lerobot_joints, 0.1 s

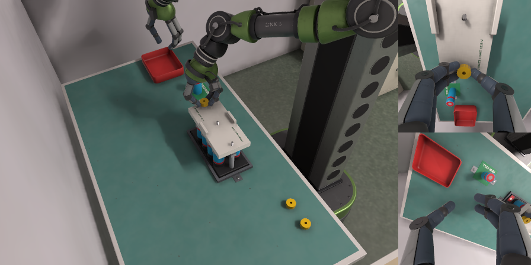R joints 1 -20 103 -36 -62 -115, 363 -285 904, 0 0 -100, -58 82 0, 35, tips 0 -26 145, 12 26 146, -12 26 146. L joints -53 -4 77 -38 -51 -113, 347 -52 835, -1 0 -100, 100 -8 -1, 18, tips 0 19 146, 12 -17 146, -12 -17 147. Torso joints 829. Base. Camera 635 618 1557, -24 -60 -76, -90 43 -6
{"right_j1.pos": 1.4, "right_j2.pos": -20.2, "right_j3.pos": 103.3, "right_j4.pos": -35.9, "right_j5.pos": -61.8, "right_j6.pos": -115.2, "right_grip.pos": 28, "right_thumb_x.pos": 0.0, "right_thumb_y.pos": -26.3, "right_thumb_z.pos": 145.3, "right_index_x.pos": 11.5, "right_index_y.pos": 25.6, "right_index_z.pos": 146.3, "right_middle_x.pos": -11.5, "right_middle_y.pos": 25.6, "right_middle_z.pos": 146.3, "left_j1.pos": -53.4, "left_j2.pos": -3.6, "left_j3.pos": 76.8, "left_j4.pos": -37.6, "left_j5.pos": -51.2, "left_j6.pos": -112.8, "left_grip.pos": 15, "left_thumb_x.pos": 0.0, "left_thumb_y.pos": 18.5, "left_thumb_z.pos": 146.0, "left_index_x.pos": 11.5, "left_index_y.pos": -16.9, "left_index_z.pos": 146.3, "left_middle_x.pos": -11.5, "left_middle_y.pos": -17.1, "left_middle_z.pos": 146.6, "t1.pos": 828.9, "forward.pos": 0.0, "left.pos": 0.0, "turn_left.pos": 0.0}

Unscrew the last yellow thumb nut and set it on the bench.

{"right_j1.pos": 1.4, "right_j2.pos": -20.2, "right_j3.pos": 103.4, "right_j4.pos": -35.8, "right_j5.pos": -61.8, "right_j6.pos": -115.3, "right_grip.pos": 28, "right_thumb_x.pos": 0.0, "right_thumb_y.pos": -26.6, "right_thumb_z.pos": 145.4, "right_index_x.pos": 11.5, "right_index_y.pos": 25.9, "right_index_z.pos": 146.4, "right_middle_x.pos": -11.5, "right_middle_y.pos": 25.9, "right_middle_z.pos": 146.4, "left_j1.pos": -56.2, "left_j2.pos": 3.0, "left_j3.pos": 69.3, "left_j4.pos": -41.2, "left_j5.pos": -76.0, "left_j6.pos": -79.3, "left_grip.pos": 2, "left_thumb_x.pos": 0.0, "left_thumb_y.pos": 6.6, "left_thumb_z.pos": 141.0, "left_index_x.pos": 11.5, "left_index_y.pos": -10.5, "left_index_z.pos": 144.7, "left_middle_x.pos": -11.5, "left_middle_y.pos": -11.1, "left_middle_z.pos": 144.6, "t1.pos": 828.9, "forward.pos": 0.1, "left.pos": -0.1, "turn_left.pos": 0.0}
